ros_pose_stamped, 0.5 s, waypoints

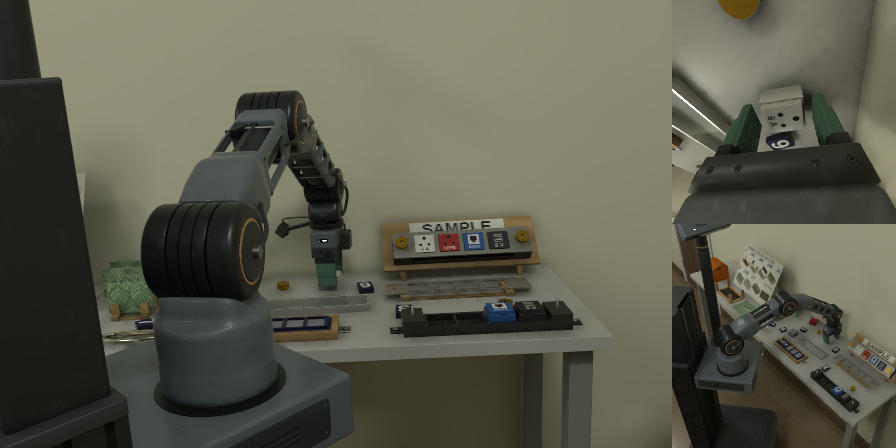R 547 339 28, 1 0 -100, 79 61 0, 64. Base. Camera -324 -649 458, 65 72 -24, 73 -68 -6
pose: {position: {x: 0.5473, y: 0.3394, z: 0.0284}, orientation: {x: 0.443, y: 0.896, z: 0.001, w: 0.003}}
gripper: {position: 0.0638}
base: {forward: 0.0000, left: 0.0000, turn_left: 0.000}

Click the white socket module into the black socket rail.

pose: {position: {x: 0.5473, y: 0.3396, z: 0.0282}, orientation: {x: 0.443, y: 0.896, z: 0.001, w: 0.003}}
gripper: {position: 0.0338}
base: {forward: 0.0001, left: 0.0000, turn_left: 0.000}
